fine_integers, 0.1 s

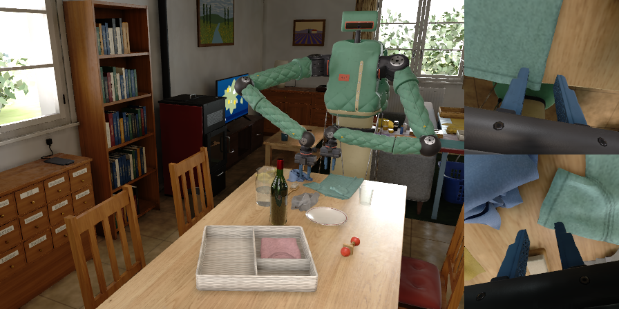R 619 -133 58, 0 0 -100, 8 100 0, 32. L 422 -38 57, 0 0 -100, -8 -100 0, 32. Base. Camera 2613 394 811, -86 -42 -30, -44 90 0
61905,-13260,5756,1277,31374,-12,3249,42189,-3848,5681,-31352,1312,-41,3212,0,0,0

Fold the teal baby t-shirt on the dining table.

61932,-13523,4324,1278,31375,3,3249,41985,-4139,4276,-31342,1311,-41,3212,1,5,1
